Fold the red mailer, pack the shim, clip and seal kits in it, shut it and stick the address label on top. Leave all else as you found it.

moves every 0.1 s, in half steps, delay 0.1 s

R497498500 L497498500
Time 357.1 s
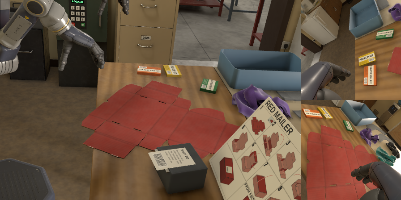C529 R455608493500600500588500548096t515488623i521606624m504606625r487607622l472604602e389613501 L471592595500600500412500452096t515512623i521394624m504394625r487393622l472396602e393589612

Lm500502500
Li498500500m500519499r500511501l500502501
Li496500500m500544485r500542494l502524507
Li495500500m501555462r502563467l506554496
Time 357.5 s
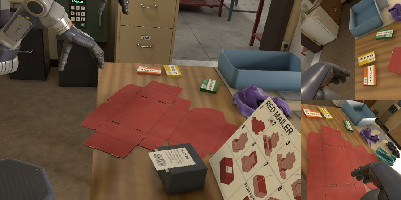C529 R455608493500600500588500548096t515488623i521606624m504606625r487607622l472604602e389613501 L471592595500600500412500452096t515512623i520394624m504406625r487400622l472398603e393589612

Lm502541456r503551448l507561468
Li498500500m502518469l505539455
Lm501504487l501511465
Lm500501494l500499484
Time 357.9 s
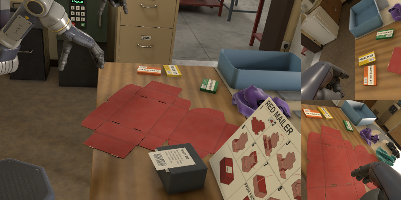C529 R455608493500600500588500548096t515488623i521606624m504606625r487607622l472604602e389613501 L471592595500600500412500452071t515512623i516395624m506456580r490460572l479463570e393589612

Lm500500495r500499495l500499494
Rm500498500 Ll501500497
Ri498500500m500481499r500489501l500498501
Ri496500500m500456485r500458494l502476507 Lr500500499
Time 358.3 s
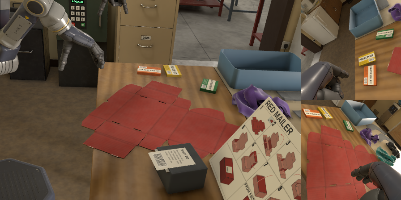C529 R455608493500600500588500548096t515488623i521606624m504605625r487606622l472604602e389613501 L471592595500600500412500452072t515512623i516395624m506456574r490460567l479461560e393589612

Ri495500500m502445462r502437467l506446496
Rm502459456r503449447l507439468
Ri498500500m502482469r502476457l505461455
Rl501488464
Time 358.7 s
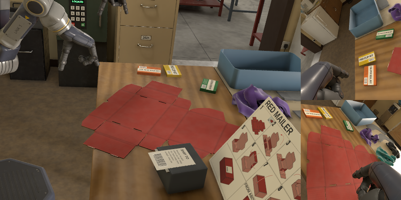C529 R455608493500600500588500548072t515488623i516604624m506545585r490540580l478541587e389613501 L471592595500600500412500452072t515512623i516395624m506456574r490460566l479461560e393589612

Rm500499494r500500496l500500486
Rm500500495r500500498l501500497
Rr500500498l501500498 B501497495
Rr500500498 B502488483
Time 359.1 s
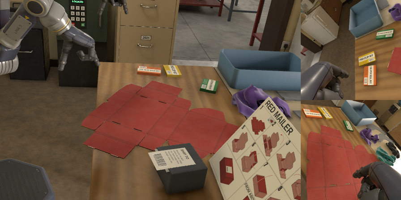C529 R455608493500600500588500548072t515488623i516605624m506544575r490539570l479538563e389613501 L471592595500600500412500452072t515512623i515395624m506456574r490460566l479461560e393589612

R499500499r500500498 L499500499 B503477467
Rr500500498l500501499 B504467452
B505459441
Rr500501499l500501499 B505454434
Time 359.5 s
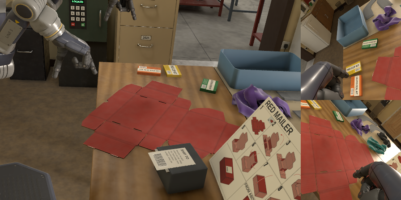C529 R455608473500600500593500538072t515488623i516605624m506544574r490539568l479539561e390613490 L482593572500600499407500462072t515512623i515394624m506456574r490460566l479461560e404589600

Rr500501499 B505452432
B505455435
B504460442
B503468453
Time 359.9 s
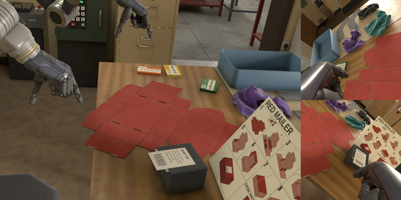C529 R449608434500600500598500518072t515488623i515605624m506544574r490540567l479539560e389613465 L496593526500600500402500482072t515512623i515394624m506456574r490460566l479461560e425589570

B503478467
B502489484
hold
hold
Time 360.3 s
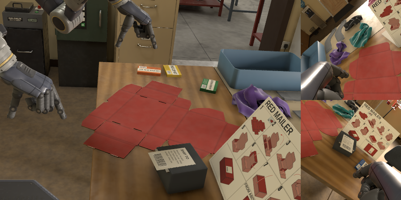C529 R444608419500600501599500510072t515488623i515605624m506544574r490540567l479539560e386613452 L498592507500600501401500490072t515512623i515394624m506456574r490460566l479461560e433589554

hold
hold
hold
hold
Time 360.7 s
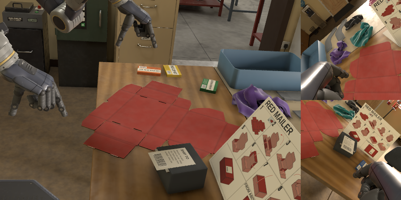C529 R444608420500600500599500510072t515488623i515605624m506544574r490540567l479539560e386613452 L498593508500600500401500490072t515512623i515394624m506456574r490460566l479461560e433589554

hold
hold
hold
R499504501e501506499 L497504503
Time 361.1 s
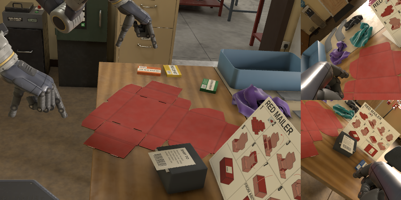C529 R444608420500600500599500510072t515488623i515605624m506544574r490540567l479539560e386613452 L498592508500600500401500490072t515512623i515394624m506456574r490460566l479461560e433589554

R497518500e501520499 L497518500e501518499
R497534500e500534500 L497534500e500534500
R497546500e499542507 L497546500e497544500
R497552503e499542513 L499552501e496546502
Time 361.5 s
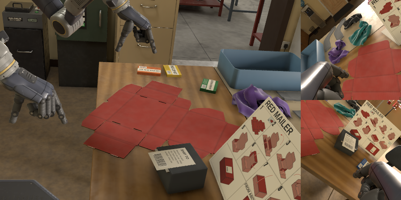C529 R444614420500600500599500510072t515488623i515605624m506544574r490540567l479539560e386617453 L498598508500600500401500490072t515512623i515394624m506456574r490460566l479461560e433593554

R497544503e500542506 L497544503e499542501
R499540501e500540500 L497540503e500540500
R499536501e500540497 L499538501e501538499
R499538501e500540497 L499538501e500540500
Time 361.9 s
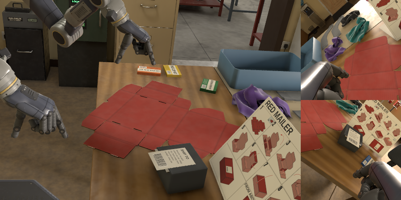C529 R444624420500600500599500510072t515488623i515605624m506544574r490540567l479539560e386627454 L498608508500600500401500490072t515512623i515394624m506456574r490460566l479461560e432603554

R499530501e500540489 L497530503e504536498
R497518503e500530483 L497518503e507526498
hold
hold
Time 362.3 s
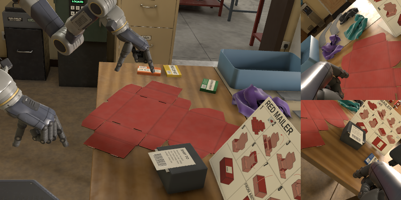C529 R444630420500600500599500510072t515488623i515605624m506544574r490540567l479539560e386635452 L498614508500600500401500490072t515512623i515394624m506456574r490460566l479461560e433610554

hold
hold
hold
hold
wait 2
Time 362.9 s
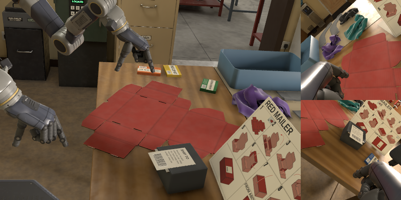C529 R444630420500600500599500510072t515488623i515605624m506544574r490540567l479539560e386635452 L498614508500600500401500490072t515512623i515394624m506456574r490460566l479461560e433610554

hold
R525510532500508500500 L516520535500508500500
R552524561500516503500 L538542567500516503500
R563530576500520503500 L547552584500520503500
R563530576499520501500 L546552582499520501500
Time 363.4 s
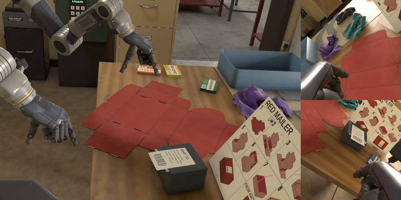C529 R452633428498600501600502503072t515488623i515605624m506544574r490540567l479539560e386635458 L504620517498600501400498497072t515512623i515394624m506456574r490460566l479461560e431613558

R561530575499520501500 L543552580500520503500
R560530571500520500500 L543550577501520501500
R560530571500520500500 L544548575500520500500
R561530572501520501500 L544550575499518501500
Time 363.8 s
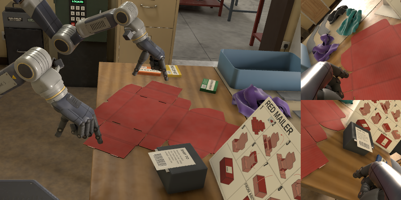C529 R465640444497600501599503487072t515488623i515605624m506544574r490540567l479539560e384635464 L514631534497600501401496513072t515512623i515394624m506456574r490460566l479461560e429616568

R564530572501520501500 L544550578500518503500
R562530571500520500500 L546550580501520501500
R561530572500520500500 L544550578500520500500
R561530572501520501500 L543550577500520500500
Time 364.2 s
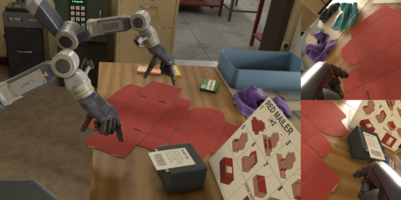C529 R479647460495600501596505473072t515488623i515605624m506544574r490540567l479539560e389635453 L524643551494600502404494528072t515512623i515394624m506456574r490460566l479461560e430614574

R561528572501520501500 L544550578500518500500
R557526565501520501500 L541546573501518501500
R533516540 L524526545
R510504515501504499500 L506506514499504499500
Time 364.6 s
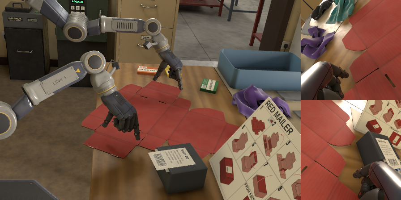C529 R492653474493600502591507460072t515488623i515605624m506544574r490540567l479539560e409630442 L533654567493600503409492540072t515512623i515394624m506456574r490460566l479461560e436606579

L496496499
hold
hold
hold
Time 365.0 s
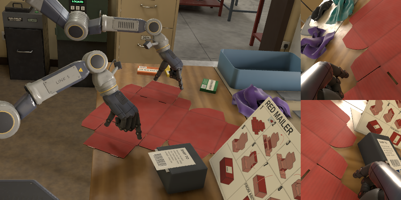C529 R492653475494600503591506459072t515488623i515605624m506544574r490540567l479539560e411630443 L533653567494600502409493541072t515512623i515394624m506456574r490460566l479461560e437605579

Le504492507
L499498499e503488517
Le505486524
Le503486525
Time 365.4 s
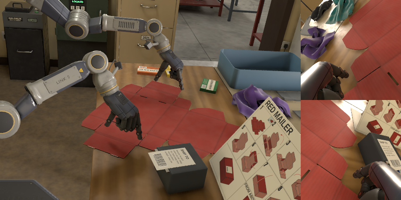C529 R493654475494600503591507459072t515488623i515605624m506544574r490540567l479539560e411630443 L534654567494600503409493541072t515512623i515394624m506456574r490460566l479461560e437604581

Le505484524
L497498500500500500500e505482524
Le505482521
L497498500e505484518
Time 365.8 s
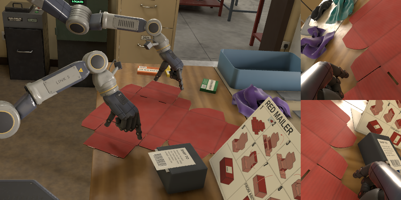C529 R492654475494600503591507459072t515488623i515605624m506544574r490540567l479539560e411630443 L534654567494600503409493541072t515512623i515394624m506456574r490460566l479461560e437601587

hold
hold
R499502499 L497502500500500500500
R501526501501500501500 L500526503501500501500
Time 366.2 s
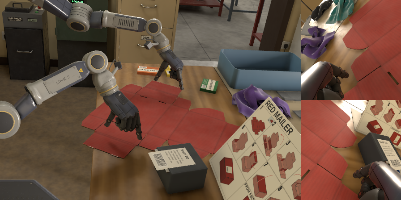C529 R493654475494600503591506459072t515488623i515605624m506544574r490540567l479539560e411630443 L534654567494600503409493541072t515512623i515394624m506456574r490460566l479461560e437599590

R504550504502498504500 L500550506502498504500
R503552506 L500552503
R500540503 L499538501
R497520500 L497518500
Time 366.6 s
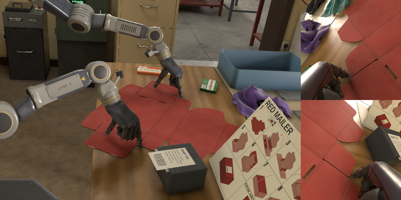C529 R493663476492600503591509460072t515488623i515606624m506544574r490540567l479539560e409631444 L534663568491600503409491540072t515512623i515394624m506456574r490460566l479461560e439599586

hold
L496510502
hold
L494508500
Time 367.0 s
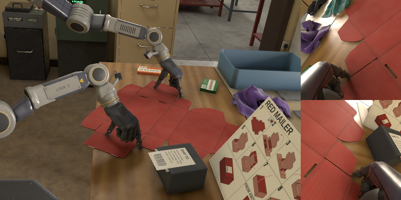C529 R493664476494600503591507460072t515488623i515606623m506544574r490540567l479539560e408631444 L534664568493600503409493540072t515512623i516394624m506456574r490460566l479461560e439599585

R492504506 L483506500
R486500512502500504500i500499500 L470502502503498503500
R487500507502494504500 L459502505502494504500i500502501
R489500500501488501500i501496502 L449502507500490503500i500504502
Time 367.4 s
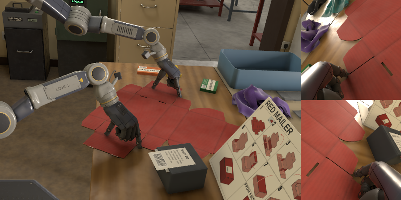C529 R492664477493600503592508460073t515488623i515608623m506544574r490540567l479539560e407631445 L531664568493600503408493539073t515512623i515391622m506456574r490460566l479461560e436602588

R487500496501486501500i501495502 L442502508500488503500
R487500493500486503500 L438502510502486504500i501505502e450534529
R490500493500484503500i501494502 L435502510500484503500i501505502
R490502493501482501500 L431502509500482503500i501505502
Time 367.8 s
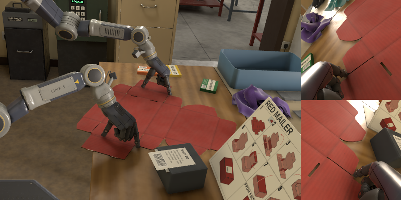C529 R491664476492600502595508470073t515488623i515607623m506544574r490540567l479539560e404632445 L520663570493600503405492530073t515512623i515392623m506456574r490460566l479461560e425611595

R487502493501482501500 L428502506500482503500i501506502
R489502495501482501500 L425502506500482503500
R490502496500482503500i500495502 L425502506502482504500
R489502497500480503500 L427504504502482504500
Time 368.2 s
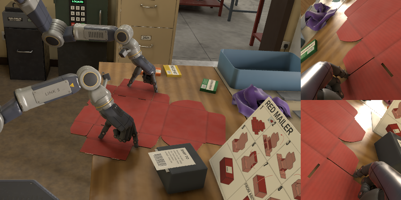C529 R489663474492600502598508483072t515488623i515606623m506544574r490540567l479539560e399633446 L505663572493600501402493517072t515512623i515395624m506456574r490460566l479461560e411621596

R489502497501480501500 L428504503500482503500
R489502500500482500500i501495501 L425504503500482503500
R489502500499482501500 L424504502502482504500i501505502e436528469
R489502503500482503500i502497501 L425504500502482504500
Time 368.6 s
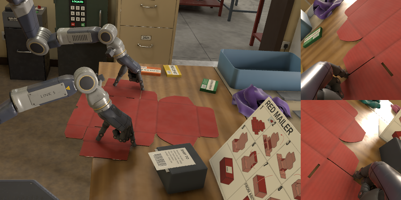C529 R487663474493600500600507497071t515488623i514603624m506544574r490540567l479539560e396634448 L490664573493600500400493503072t515512623i515394623m506456574r490460566l479461560e396629591

R489502503501482501500i502500500 L426502499500482503500
R489504503501482501500 L432502499499482504500
R492504503500488503500i502503499 L456502500
Ri502504499 L480502500502496504500
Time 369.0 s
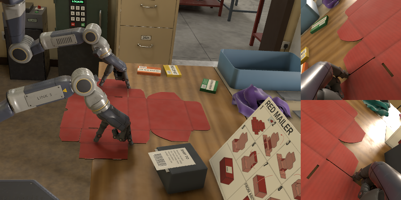C529 R486663474493600499599507509069t515488623i515601625m506544574r490540567l479539560e393634449 L477663572493600499401493491072t515512623i516394624m506456574r490460566l479461560e381634579

Ri502504499 Li500505501
Ri502505499
R497500503t500504501i501496501 L496500502t500496501i499507502
R500486500t500511501i500488501 L500486503t500488501i499513502
